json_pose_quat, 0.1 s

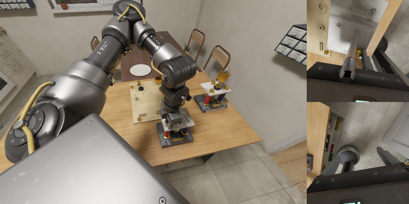R 527 -352 265, 0 0 -100, 0 -100 0, 110. L 381 190 160, 0 0 -100, -53 -85 0, 23. Base. Head 41 48. Camera 110 51 638, 51 44 -74, 65 -76 0
{"right": {"position": [0.527, -0.352, 0.265], "rotation": [0.000, -1.000, 0.000, 0.000], "gripper": 0.110}, "left": {"position": [0.381, 0.190, 0.160], "rotation": [0.001, 0.962, -0.273, 0.000], "gripper": 0.023}, "base": [0.000, 0.000, 0.000], "head": [0.711, 0.834]}

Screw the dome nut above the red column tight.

{"left": {"position": [0.381, 0.189, 0.160], "rotation": [0.001, 0.861, -0.509, -0.001], "gripper": 0.038}}
